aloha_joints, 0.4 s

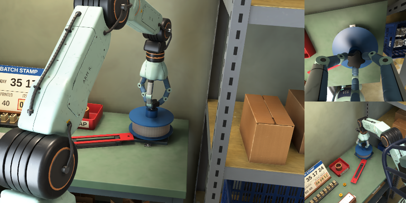R joints 27 35 73 4 65 109, 516 -261 129, -1 0 -100, -74 -67 0, 37, tips 0 -27 145, 24 14 145, -21 13 146. Torso joints 254. Base. Camera -643 -159 659, 91 -8 -41, -6 -100 5
[0.466, 0.605, 1.280, 0.077, 1.126, 1.910, 0.26, 0.000, -0.027, 0.145, 0.024, 0.014, 0.145, -0.021, 0.013, 0.146, 0.254, 0.000, 0.000, 0.000]

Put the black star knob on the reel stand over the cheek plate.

[0.463, 0.612, 1.275, 0.074, 1.124, 2.802, 0.16, 0.000, 0.003, 0.129, -0.012, -0.009, 0.119, 0.015, -0.009, 0.119, 0.254, 0.000, 0.000, 0.000]
